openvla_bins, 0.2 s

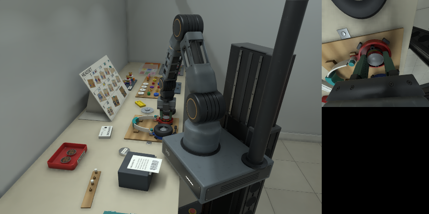R 28 49 1226, -2 90 44, 99 7 -9, 38. Base. Camera 621, 3 -90 -44

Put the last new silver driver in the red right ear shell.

127 130 129 128 128 128 88 128 128 128
